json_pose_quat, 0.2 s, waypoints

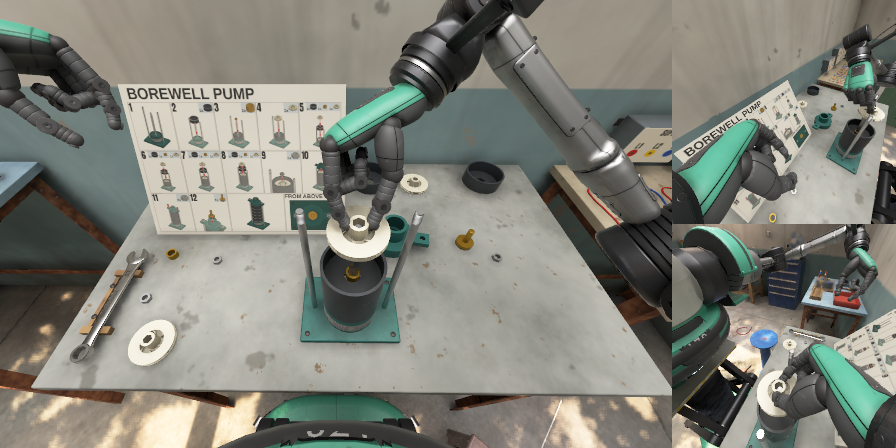R 309 -24 257, -54 -1 -84, -2 100 0, 6, tips 16 32 124, 16 61 126, 7 45 63, -10 43 56, -22 42 51. L 405 288 309, -32 -44 -84, -82 58 1, 16, tips 15 -25 124, 16 -69 126, 6 -43 74, -10 -40 66, -22 -40 59. Base. Head 0 45. Camera 125 0 473, 63 0 -78, 0 -100 0
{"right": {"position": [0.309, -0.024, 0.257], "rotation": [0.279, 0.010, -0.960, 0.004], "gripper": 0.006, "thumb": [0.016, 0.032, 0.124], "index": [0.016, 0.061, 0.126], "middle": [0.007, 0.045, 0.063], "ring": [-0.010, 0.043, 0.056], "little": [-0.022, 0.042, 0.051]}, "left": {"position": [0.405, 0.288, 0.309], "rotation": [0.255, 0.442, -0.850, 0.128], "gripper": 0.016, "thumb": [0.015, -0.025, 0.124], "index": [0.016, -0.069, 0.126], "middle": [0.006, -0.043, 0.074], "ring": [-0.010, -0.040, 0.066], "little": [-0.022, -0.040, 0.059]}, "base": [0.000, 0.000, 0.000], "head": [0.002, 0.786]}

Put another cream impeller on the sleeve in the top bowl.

{"right": {"position": [0.310, -0.024, 0.252], "gripper": 0.000, "thumb": [0.019, 0.054, 0.116], "index": [0.019, 0.039, 0.117], "little": [-0.021, 0.041, 0.051]}, "left": {"position": [0.404, 0.287, 0.309], "index": [0.015, -0.069, 0.126], "middle": [0.006, -0.044, 0.074], "little": [-0.021, -0.040, 0.059]}, "head": [0.001, 0.784]}
